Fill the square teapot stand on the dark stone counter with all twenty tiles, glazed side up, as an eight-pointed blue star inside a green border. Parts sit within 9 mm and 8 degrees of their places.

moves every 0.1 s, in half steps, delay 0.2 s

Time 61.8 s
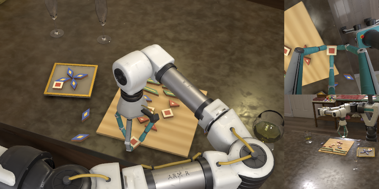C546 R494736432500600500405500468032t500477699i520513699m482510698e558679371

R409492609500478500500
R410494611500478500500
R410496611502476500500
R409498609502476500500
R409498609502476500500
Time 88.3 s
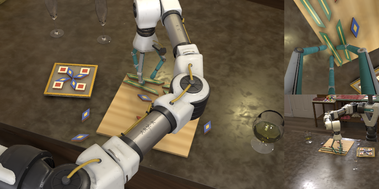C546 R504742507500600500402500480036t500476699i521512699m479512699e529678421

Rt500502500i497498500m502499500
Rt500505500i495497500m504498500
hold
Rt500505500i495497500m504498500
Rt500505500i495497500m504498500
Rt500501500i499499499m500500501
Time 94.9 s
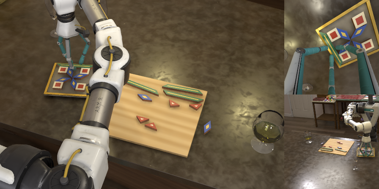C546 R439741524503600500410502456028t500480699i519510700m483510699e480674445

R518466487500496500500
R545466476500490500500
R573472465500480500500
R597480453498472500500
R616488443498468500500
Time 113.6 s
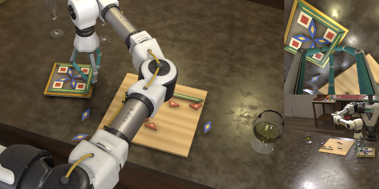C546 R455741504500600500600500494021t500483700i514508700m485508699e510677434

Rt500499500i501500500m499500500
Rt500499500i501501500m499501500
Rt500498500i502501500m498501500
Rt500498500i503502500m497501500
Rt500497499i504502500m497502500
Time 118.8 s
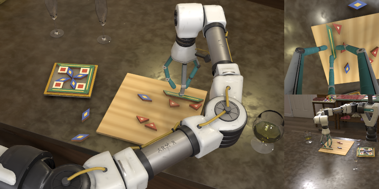C546 R535735486500600500411500454031t500477700i519511699m481511699e548675397

R504506497500536500500
hold
R498500498500512500500
hold
hold
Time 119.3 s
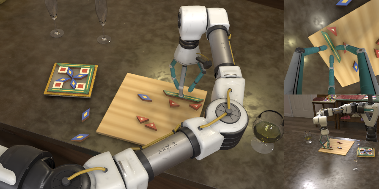C546 R537737485500600500402500478031t500477700i519511699m481511699e548676397

R498496498
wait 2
R498506498t500498499i503501500m498501500
R498516500
R498524500t500498500m498501500
R498524500i501501500m499501500
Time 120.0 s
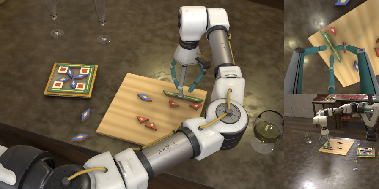C546 R537737485500600500402500480034t500476699i520511699m480511699e548676397

R498518498
hold
R498504498
hold
hold
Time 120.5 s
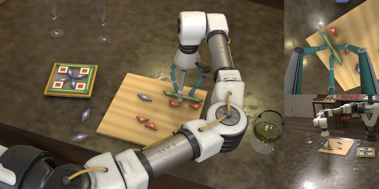C546 R537742485500600500402500480037t500475700i522512699m478512699e548678397

hold
Rt500503500i498499500m502499500
Rt500505500i496498500m504498500
Rt500505500
Rt500505500i496498500m504498500
Rt500505500i496498500m504498500
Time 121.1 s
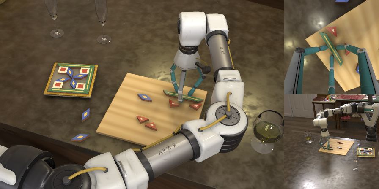C546 R537742485500600500402500480031t500479700i519511699m481511699e548678397

Ri496497500m504497500
Rt500503499i496497499m504498499
Rt500504498i495497498m504498498
Rt500505498i493496497m505498498
Ri493496498
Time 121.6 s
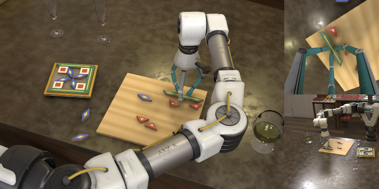C546 R537742485500600500402500480021t500484699i516509700m485508699e548678397

Ri494496498
R498492498
R498488498
R498478498
R496472499
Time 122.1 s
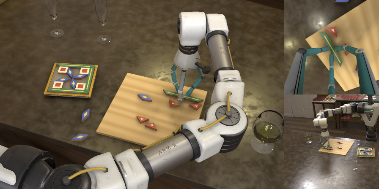C546 R537742485500600500402500480020t500485699i516510699m486508699e548678397

R486466500500496500500
R470464503498490500500
R444466508500478500500
R419472514500464500500i494495498m505500499
R398482518500454500500
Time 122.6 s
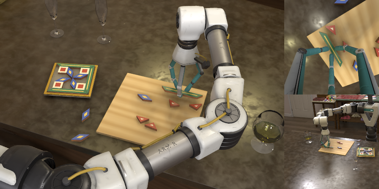C546 R535737486500600500403500477020t500485699i516510699m486508699e548676397

R384488520500450500500
R376494522500450500500i494496498m504497499
R374496522500450500500
R372496522500448500500
R372498522500448500500
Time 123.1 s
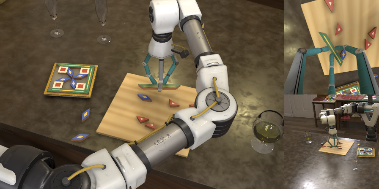C546 R514734490500600500415500447020t500485699i516509700m486508699e543675405

R372496520500448500500
R374498520500450502500m504500499
R374498522500450502500e443494557
R374498522500450502500e437494558
R374496522500448500500
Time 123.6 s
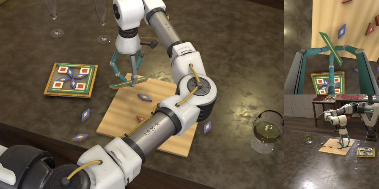C546 R488734494500600500439500420019t500485699i516509700m487507699e533675417

R374496520502448500500
R374496520502448500500
R374498522502450500500
R374498522500450500500
R374498522500450500500
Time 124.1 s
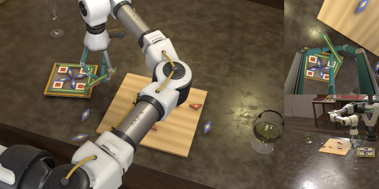C546 R463734499500600500472500404019t500485699i516509700m487507699e519673429

R374498522500450500500
R376496522502448502500
R381498519502448502500
R391502517502448502500
R407506514502450500500
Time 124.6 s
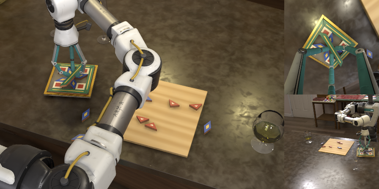C546 R435734504500600500512500401019t500485699i516509700m487507699e496672441

R425510513502452500500
R449512509500462500500
R468512504500476500500i495495498m504500499
R484508501500488500500
R492504499i494496498m503498499
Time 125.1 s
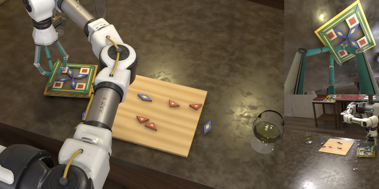C546 R421736507500600500540500408019t500485699i516509700m487507699e484673444

hold
hold
hold
R498502498
R496506499500498500500
R496512499
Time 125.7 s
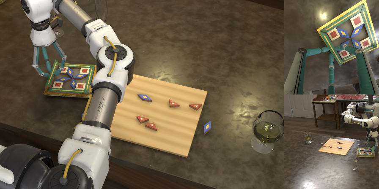C546 R419737507500600500543500410019t500485699i516509700m487507699e483673444

R496514499
R498514498
R498510498
R500506498
R502500498m504500499
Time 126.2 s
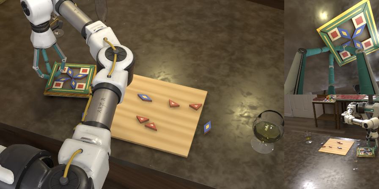C546 R419739507500600500544500410019t500485699i516509700m487507699e483675445

R502500498
hold
R498500498
R498502500
hold
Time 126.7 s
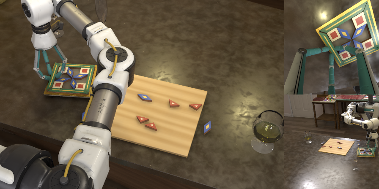C546 R420740507500600500544500410019t500485699i516509700m487507699e483675444

hold
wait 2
Rt500502500i497498499m502500500
Rt500499500i500500501m500500501
Ri501500500m499500500
Rt500498500i501501500m498501500
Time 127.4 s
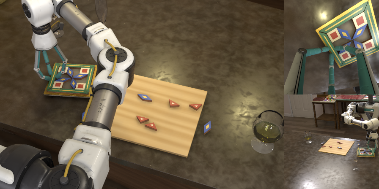C546 R420741507500600500544500410019t500485699i516510700m487507699e483676445

Rt500498500i501501499m497502499
Rt500497500i502501500
Rt500497500i501500500m497502500
Rt500497500
R498494498
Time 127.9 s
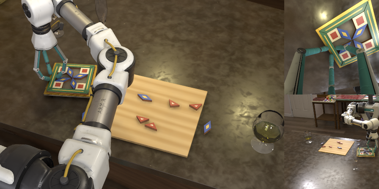C546 R420741507500600500544500410025t500482699i518511700m484509698e483675445

R498484498m499501501
R502472498
R509462494
R515466493
R519480493t500499501
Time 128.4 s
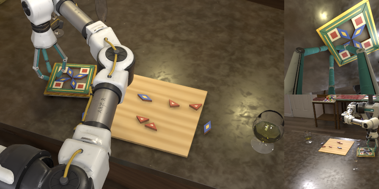C546 R420738507500600500544500410030t500479699i519511700m482510700e483675444

R517492495
hold
hold
hold
hold
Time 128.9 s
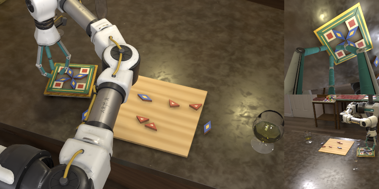C546 R423735507500600500544500410030t500478700i519511700m482510700e486673444

R508496497t500495500i504502500m495503500
R519492495501500504500t500490500i509505500m491506500
R537492490502500512500t500485500i513508500m487508500
R551494487501500520500t500486500i513508500m487507500
R547502488501500520500
R535506492501500516500
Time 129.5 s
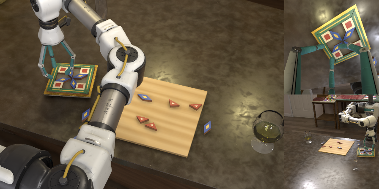C546 R427735506496600500544502410056t500465700i530517700m471517700e490673443

R517506495
hold
hold
hold
R498508498
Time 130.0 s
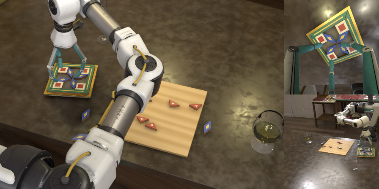C546 R432736505487599501544507410069t500459700i536521700m464520700e501677439

R496518499500502498500
R498522498
R496518499
R495510497
R493504495
R491500495
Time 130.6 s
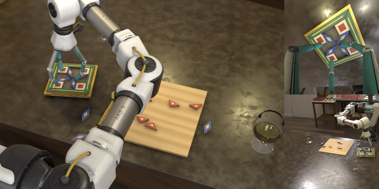C546 R432739504488599501543506410069t500459700i536521700m464520700e501678439

R491498495
hold
hold
R498494498
R500490500
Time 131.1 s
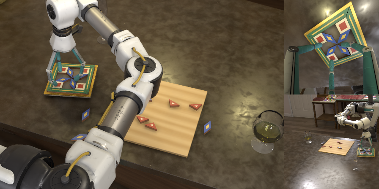C546 R431739504488599501543506410069t500459700i536521700m464520700e501679439

R500480500
R502474498500500498500
R512474488499500494500
R526480475500498488500
R537488467499498482500
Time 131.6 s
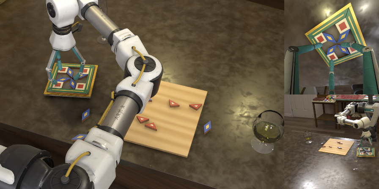C546 R431737504488599501543506410069t500459700i536521700m464520700e501678439

R539494465499500480500
R526496473
R514498485499500492500
hold
hold
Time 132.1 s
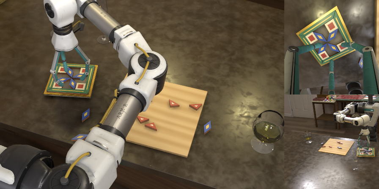C546 R438735499498600501544501410069t500459700i536521700m464520700e504674438

hold
hold
R488496500
R478494500500500502500
R458492501501500508500
R443494502502500512500
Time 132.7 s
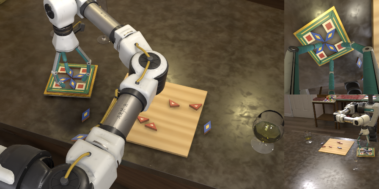C546 R439735498500600500544500410069t500459700i536521700m464520700e504673437

R438498503501500516500
R440502502501500516500
R454504502500500514500
R467508500
R482506499
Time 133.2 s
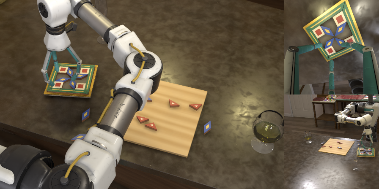C546 R429734499492600500544504410069t500459700i536521700m464520700e500675439

hold
hold
hold
R498508498
R498518498500502500500
R498522498
